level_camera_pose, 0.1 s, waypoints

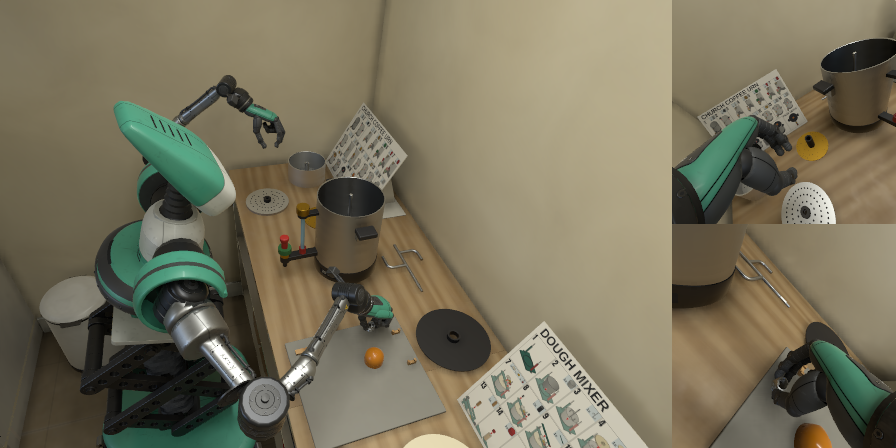R 159 1001 778, -1 100 -1, 86 1 52, 14, tips 16 31 124, 24 60 125, 6 61 125, -10 40 61, -21 40 55. L -171 750 1301, 15 96 -21, -98 12 -17, 25, tips 15 -27 124, 23 -66 126, 6 -67 125, -10 -40 66, -21 -39 60. Base. Camera 1034, 4 64 77, 100 -6 0
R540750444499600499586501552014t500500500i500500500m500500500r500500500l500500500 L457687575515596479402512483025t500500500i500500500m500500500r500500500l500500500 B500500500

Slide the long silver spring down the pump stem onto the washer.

R537731447500600499585501552001t501509498i499496499m500495498r500501496l500501497 L457688575515597480402512483025i501499500m500499500l500499499 B500500501
